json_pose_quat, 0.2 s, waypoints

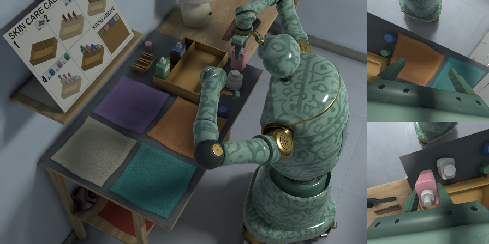R 386 -256 142, -1 1 -100, 21 98 1, 43. L 406 162 187, 0 0 -100, 0 100 0, 110. Base. Camera 196 1164 1481, 18 -58 -79, -95 -31 1
{"right": {"position": [0.386, -0.256, 0.142], "rotation": [0.004, -0.106, -0.994, -0.004], "gripper": 0.043}, "left": {"position": [0.406, 0.162, 0.187], "rotation": [0.001, 0.001, -1.000, 0.000], "gripper": 0.110}, "base": [0.000, 0.000, 0.000]}

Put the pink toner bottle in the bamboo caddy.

{"right": {"position": [0.392, -0.255, 0.174], "rotation": [0.002, -0.111, -0.994, -0.004], "gripper": 0.038}}
